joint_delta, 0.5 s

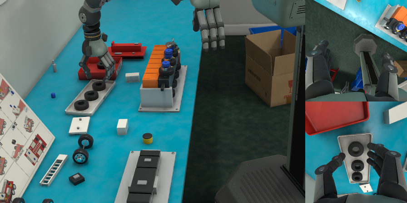R joints 95 6 -126 41 -68 29 -19, 699 -164 59, 0 0 -100, -86 51 0, 56, tips 0 -37 145, 23 36 147, 0 37 147, -23 36 146. L joints -27 137 50 124 -74 39 -109, 421 243 318, 0 0 -100, 0 -100 0, 126, tips 0 76 145, 23 -74 147, 0 -74 147, -23 -74 147. Torso joints 689. Base. Camera 826 1428 808, -17 -86 -49, -97 24 -7

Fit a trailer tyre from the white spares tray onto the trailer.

R472485487466518505496499t500501500i500499500m500500500r500500500 B500500500
